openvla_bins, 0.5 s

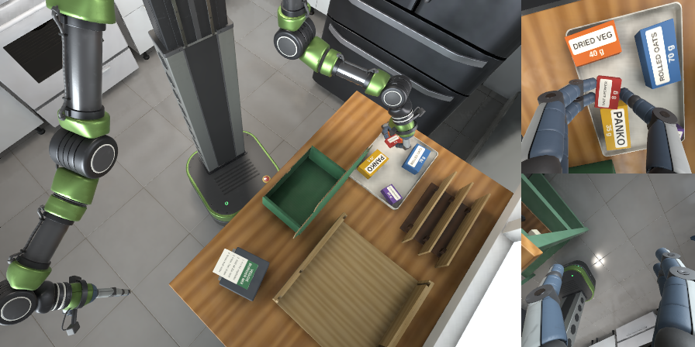R -454 354 827, -1 47 88, -96 24 -14, 126, tips 0 -75 146, 12 74 147, -12 74 147. L 475 -120 1054, 19 29 94, 49 80 -34, 29, tips 0 23 145, 12 -23 147, -12 -24 147. Base. Camera 993, 0 -40 -92

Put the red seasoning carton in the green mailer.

128 128 128 128 128 128 255 128 128 128 128 128 128 128 128 128 38 116 109 137 147 208 30 128 128 128 128 128 128 128 128 128 128 128 128
